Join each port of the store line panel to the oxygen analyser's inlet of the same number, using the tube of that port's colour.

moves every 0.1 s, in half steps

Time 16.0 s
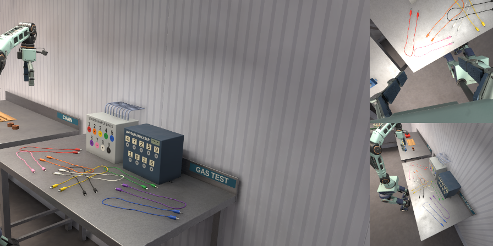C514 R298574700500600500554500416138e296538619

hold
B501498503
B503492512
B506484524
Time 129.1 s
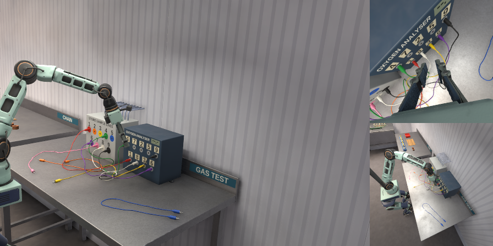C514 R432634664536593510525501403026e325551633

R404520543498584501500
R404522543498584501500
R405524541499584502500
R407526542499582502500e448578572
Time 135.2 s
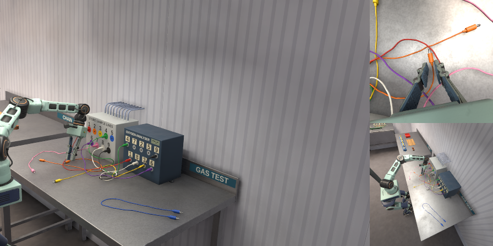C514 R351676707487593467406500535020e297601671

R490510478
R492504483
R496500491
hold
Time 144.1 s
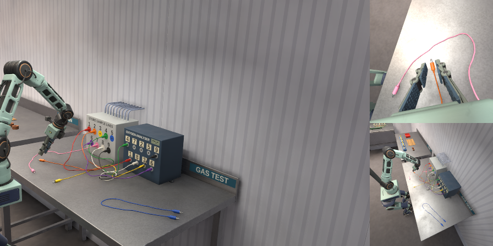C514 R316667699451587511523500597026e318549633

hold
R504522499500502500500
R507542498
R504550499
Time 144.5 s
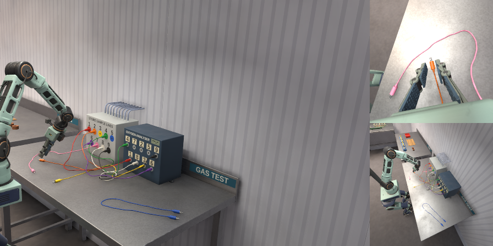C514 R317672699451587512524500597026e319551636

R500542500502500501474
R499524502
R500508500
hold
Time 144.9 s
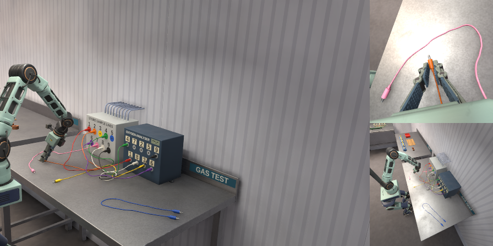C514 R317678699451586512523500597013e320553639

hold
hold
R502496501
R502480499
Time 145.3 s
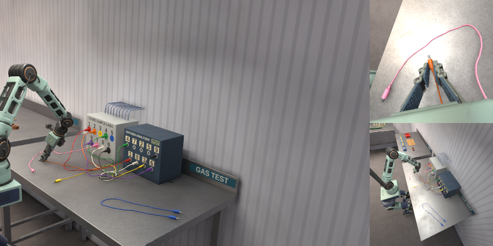C514 R317677699451586512523499597012e320553638

R507460496500502500500
R535446487498506499500
R569440478498512499500e507478462
R594446469500526500500e514478458
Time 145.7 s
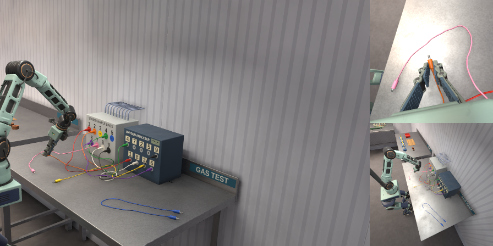C514 R324667697452587514528500596012e320549632

R608456464500542500500e518478453
R610466463500554500500e516478452
R610468463500560500500e512478451
R610468463500564500500e506480452
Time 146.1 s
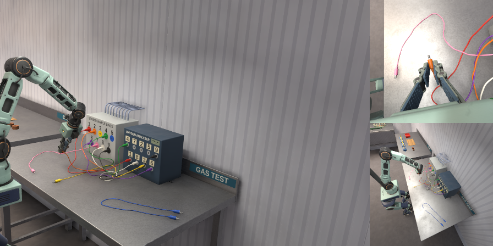C514 R348658689461586532563499578012e324544621

R609468462498564499500
R610468463498564499500
R610468463500564500500
R610468463500566500500
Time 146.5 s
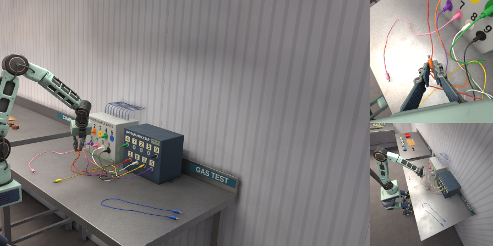C514 R372651681480586546592500539012e325540612

R610466463498566499500
R610466465499566498500
R610468463501566498500
R608468464500564500500e498500501
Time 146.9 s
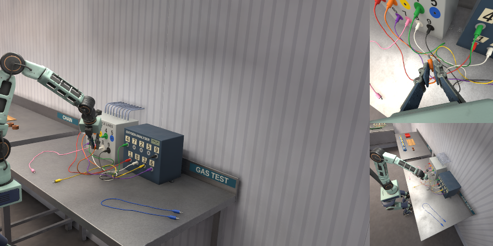C514 R397644673505586550600500490012e324539607

R610466465500564500500e499504516
R610468465498562499500
R613468462498558499500
R614472464501546498500
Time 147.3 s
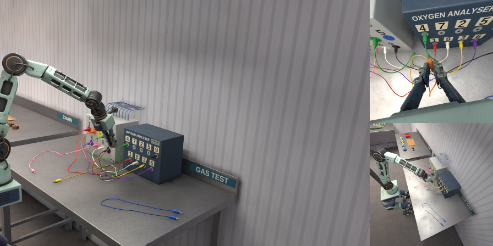C514 R421637665526587542585500447012e326541612

R614480466501532498500
R595504480501518498500
R570528497
R541538510
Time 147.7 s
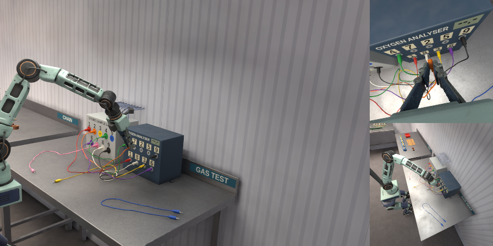C514 R442637661533587538575500434012e337548622

R519536514
R505520510e508512517
R501506504500500500500e501506511
hold
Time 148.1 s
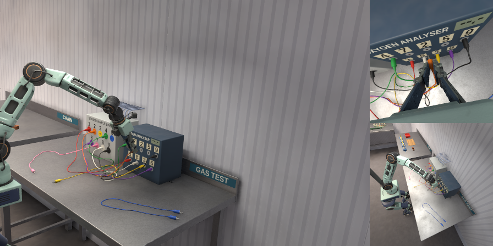C514 R444642663533587538575500434012e340550625

hold
hold
R504502507500504500500
R508502515500508500500
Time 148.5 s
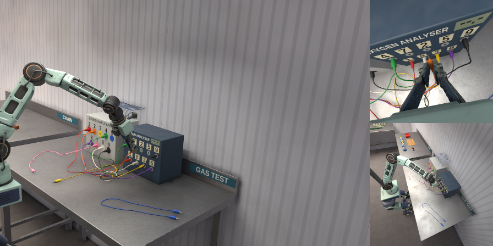C514 R445642663533587537574500433012e340551626

R510502517
R510502515500502500500
R513502514
R516500517
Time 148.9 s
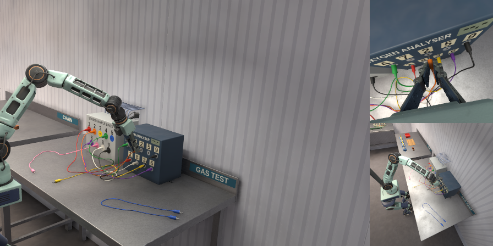C514 R447642667534587536573500431012e341553629

R521498523
R529500531
R533500537
R535500539
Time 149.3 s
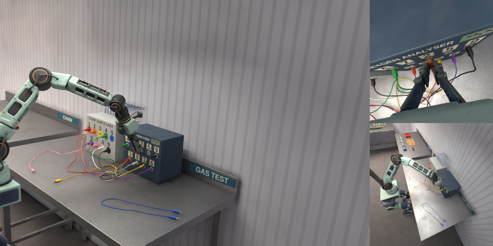C514 R449642669531589534573501432012e345557632

R533500539
R527500531
R516500517
R505500506
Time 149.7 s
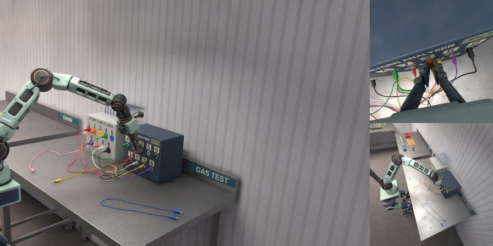C514 R450642670531589534573501432012e345557632

R500500500
R499500498
R499500498
hold
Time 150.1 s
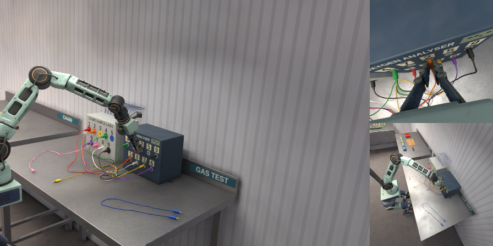C514 R450642670534587536573500432012e344555630

hold
R498500499500502500514
hold
R499498498
R499496498
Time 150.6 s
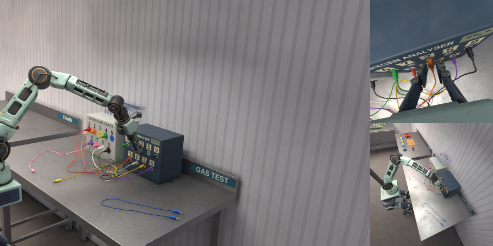C514 R450642669534587536572500431027e343554630

R497496497
R495492496
R491482493e488494499
R485470487
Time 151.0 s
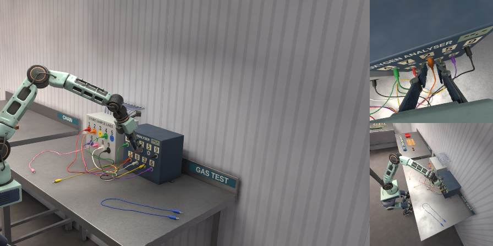C514 R448640668534587536572500431026e342553629

R465462477
R444462471500508500500
R421486469500530500500
R406514473499552502500e403460460
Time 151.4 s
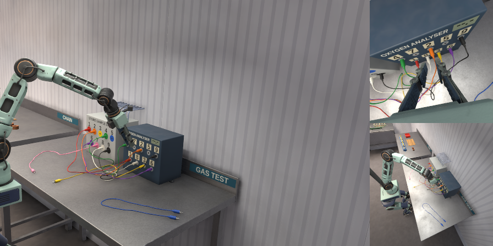C514 R437633662538586533565500424026e329545622

R416526480499562502500e410478487
R438524482498562501500e418506533
R442524485498566501500e411530572
R435524486498576501500e400556600
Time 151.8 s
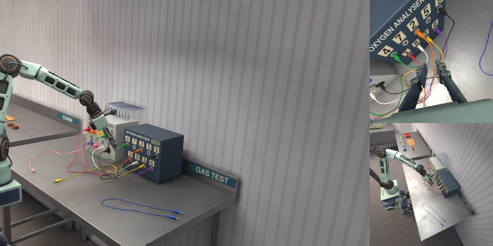C514 R421639658548587512524501403026e310545626

R432524483498584499500
R430526482498586499500
R430526482498586499500
R428526482499588502500
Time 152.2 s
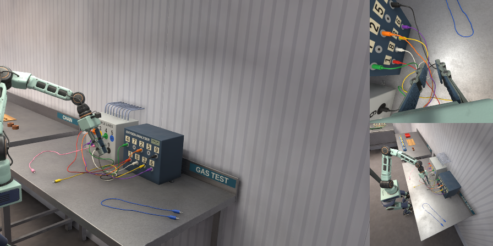C514 R406644654546587482462501407026e290564648

R428528482499588502500
R431528480498588501500
R429530480498588501500
R429530480499588502500e519566543
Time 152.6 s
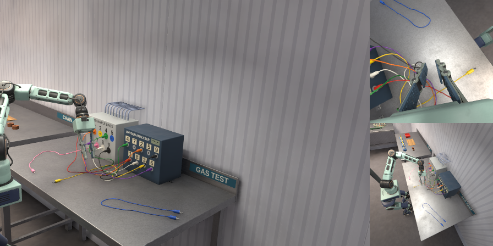C514 R391649649526587457414501449026e287582661

R429528480499588502500e527558537
R431528480499586502500e532544528
R429528480499588502500e533536522
R427530479499586502500e528532518
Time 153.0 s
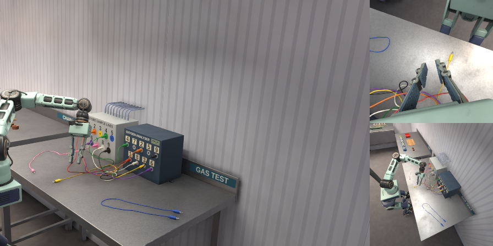C514 R375655645494587451401501512026e292592667

R427536479499578502500e515528515
R429544480499560502500e497526510
R440546483499540502500e488524505
R467538493499520502500e493520504
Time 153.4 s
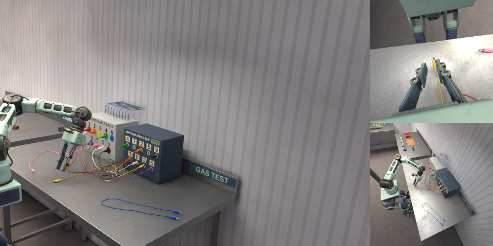C514 R360664640473587458417500555026e292598669

R492524498
R500512500500502500500
R500504500
hold
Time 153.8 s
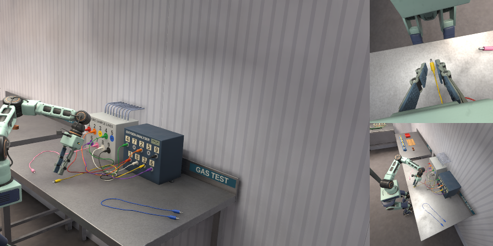C514 R359667640471587459419500558026e292600670

hold
R504520501
R505540504
R503546503
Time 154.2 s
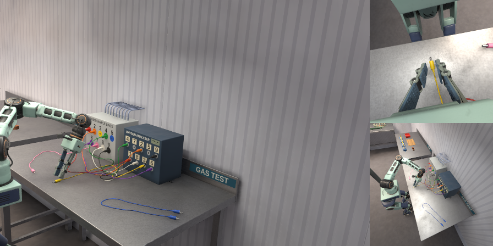C514 R360673641471587459419500558026e293602671

R502540501502500501474
R500524500
R500508500500500500500
hold
